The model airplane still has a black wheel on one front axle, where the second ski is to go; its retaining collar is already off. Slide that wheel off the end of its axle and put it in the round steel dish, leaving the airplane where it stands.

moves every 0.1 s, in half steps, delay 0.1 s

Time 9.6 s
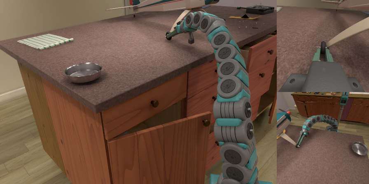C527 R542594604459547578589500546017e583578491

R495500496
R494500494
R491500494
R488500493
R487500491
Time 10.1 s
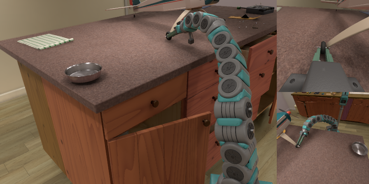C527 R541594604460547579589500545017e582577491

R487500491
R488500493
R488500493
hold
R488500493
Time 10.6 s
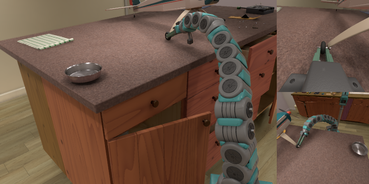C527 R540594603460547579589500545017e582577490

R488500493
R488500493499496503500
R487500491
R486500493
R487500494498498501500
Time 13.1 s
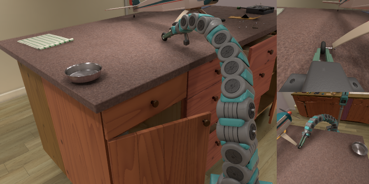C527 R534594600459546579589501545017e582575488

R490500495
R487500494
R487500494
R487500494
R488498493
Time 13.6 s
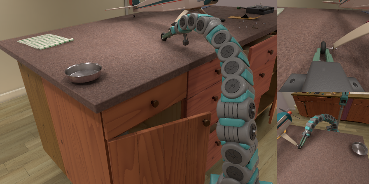C527 R534594599459547579589501545017e581575488

R487498494
R487500494
R488498493498498501500
R488498493
R490498495
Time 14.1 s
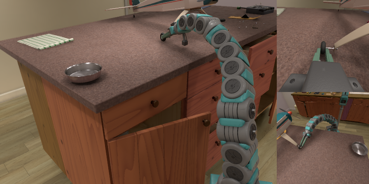C527 R532594598459547578589502546017e581574487

R490498495
R490498495
R490498495
R490498495
R487498494
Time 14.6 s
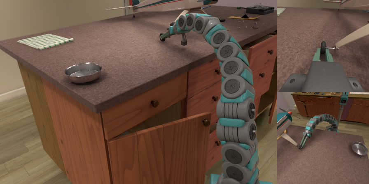C527 R531594598459547578589502545017e580574487

R487498494
R487498494
R487498494
hold
R495498496
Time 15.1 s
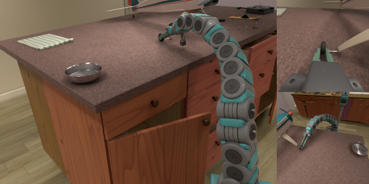C527 R529594597459547578589502546017e579574487

R495498496
R494498494
hold
hold
hold
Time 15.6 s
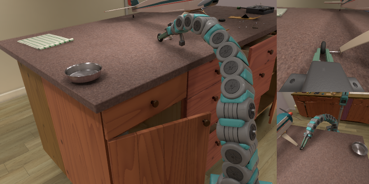C527 R528594597458547578589503546017e579574487

hold
R501498497
R503498498
hold
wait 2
R498490494
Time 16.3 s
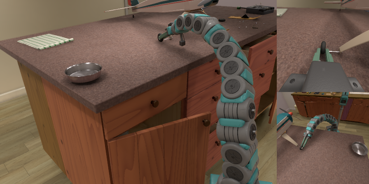C527 R528594597458547578589503546017e580574487

R493482485
R484472472499500503500
R477464457498500504500
R468462440494498509500
R456464424488498515500
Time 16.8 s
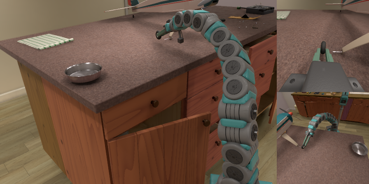C527 R523586587456547577588507546017e579569480

R449470414485500517500
R448474408483500518500
R445476404481498519500
R444482405480498520500
R444486405479500519500
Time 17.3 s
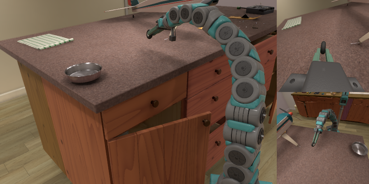C527 R508580562448550569585529543017e578561466

R444486405477500520500
R441486405477500520500
R441490405475500521500
R438492404474500519500
R439492406473500517500
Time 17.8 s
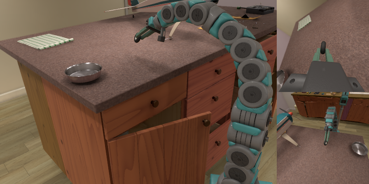C527 R491577534439554558578555531017e575556453

R439492406473502517500
R441494405471502518500
R439494406472502516500e483492473
R439494409474502515500
R439496409474504515500
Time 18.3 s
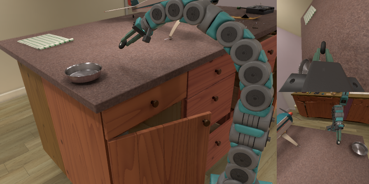C527 R475576511433558547570570515017e569554443

R439498409473504513500
R437498410474502512500
R438502411475502509500
R438504414477502508500
R440506422478502507500
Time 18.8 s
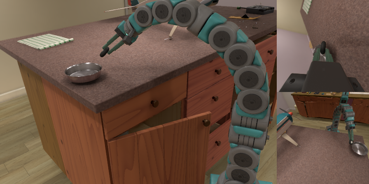C527 R458576486429560536563578494017e559553434

R449506435484502505500
R460506452489502505500
R472504468491500504500
R484500482494500502500
R493498493
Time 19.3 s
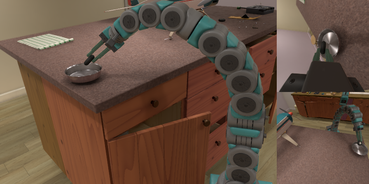C527 R447578473428562530561578485017e551553430

hold
hold
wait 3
R504498502
R505498504
hold
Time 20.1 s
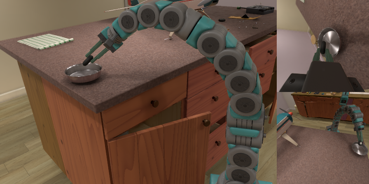C527 R447578473427562530560578485017e551553430

R502498503
hold
hold
R497502502
R490508507
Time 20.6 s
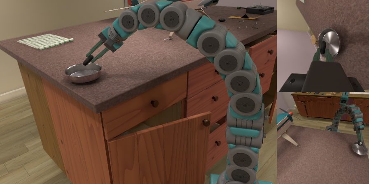C527 R447578474427562530560578485017e551554430

R479518511
R469524515
R465530516
R466534514
R476530511
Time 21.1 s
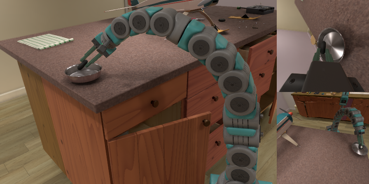C527 R438585477428562530561578485017e544557433

R487522509
R493514504
R497510502
R501506502
hold
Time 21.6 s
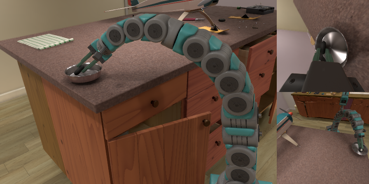C527 R436590478427562530560578485017e542558434

hold
hold
R501498502500500500510
R501496502
hold
R503496501
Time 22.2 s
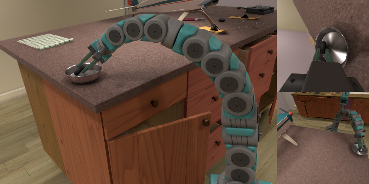C527 R435589478427562530560578485020e541558434

R506492498
R512488497
R517486494
R520482494
R528474492
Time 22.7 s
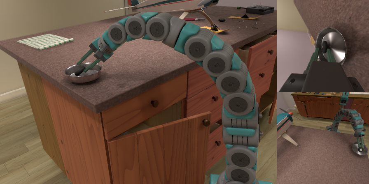C527 R439586477427562530560578485027e544557432

R537464488
R549450480
R555444479500500500529
R552444481
R542450485
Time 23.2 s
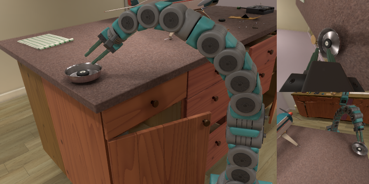C527 R451574472427561530560579485027e555552428

R528466489
R516480495
R509492499
hold
hold
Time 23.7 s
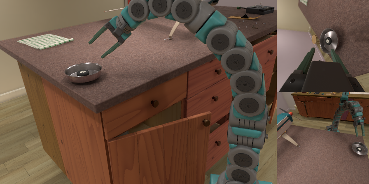C527 R456568470427562530560578485056e557551427

hold
R501500502
hold
R501500502
hold
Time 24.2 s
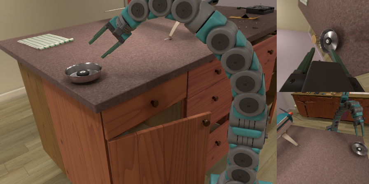C527 R455569470427562530560578485056e557551427

R501500502
hold
hold
hold
hold
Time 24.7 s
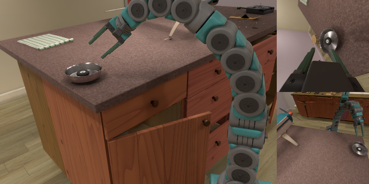C527 R455569470427562530560578485056e557551427

hold
hold
hold
hold
hold
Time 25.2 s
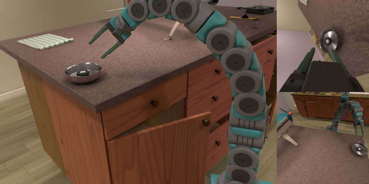C527 R455569470427562530560578485056e557551427

hold
hold
hold
hold
hold
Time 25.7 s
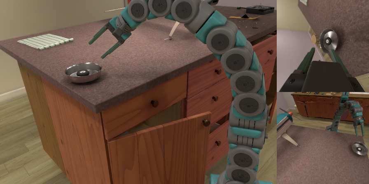C527 R455569470427562530560578485056e557551427

done
